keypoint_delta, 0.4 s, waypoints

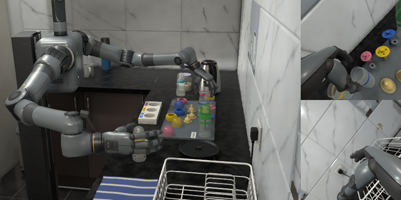R -22 462 1076, 73 -1 68, 68 0 -73, 96, tips 17 -13 122, 29 106 123, 6 107 125, -18 107 121. L 277 594 1878, -1 100 0, -92 0 40, 65, tips 17 -7 125, 27 -89 125, 6 -89 125, -13 -40 66. Base. Camera 727, 0 32 95, 100 1 0

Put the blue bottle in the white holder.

R500500500t500500500i500500500m500500500r500500500 L498518497494500502506500497t500505499i500497499m500498500r500500500 B500500500
